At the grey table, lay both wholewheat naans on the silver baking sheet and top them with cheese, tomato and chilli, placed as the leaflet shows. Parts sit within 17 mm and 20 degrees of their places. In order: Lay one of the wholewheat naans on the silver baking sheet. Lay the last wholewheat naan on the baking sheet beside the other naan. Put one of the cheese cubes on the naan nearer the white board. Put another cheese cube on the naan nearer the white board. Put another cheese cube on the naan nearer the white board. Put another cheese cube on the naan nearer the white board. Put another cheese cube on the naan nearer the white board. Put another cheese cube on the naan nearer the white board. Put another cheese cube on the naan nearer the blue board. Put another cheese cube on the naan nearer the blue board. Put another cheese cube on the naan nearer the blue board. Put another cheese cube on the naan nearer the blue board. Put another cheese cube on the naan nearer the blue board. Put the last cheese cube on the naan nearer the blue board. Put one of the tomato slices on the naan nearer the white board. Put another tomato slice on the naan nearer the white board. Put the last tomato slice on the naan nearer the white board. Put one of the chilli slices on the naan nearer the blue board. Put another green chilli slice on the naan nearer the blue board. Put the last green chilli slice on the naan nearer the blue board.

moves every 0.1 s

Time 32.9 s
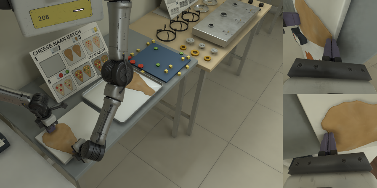C547 R395762434506600495578492438000e322673436 L430761406445571544556571456000e479676444

R503502497
R502501498
R503495498498500498500 L500496500
R503489497497500496500 L499493501
R502491499
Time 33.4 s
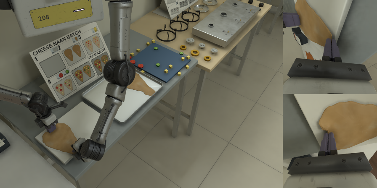C547 R396759433510599492578488438000e321672436 L430759406445571544556570456000e481677446

R501496499 L499498501
hold
hold
hold
hold
R507484494498500497500 L494486504
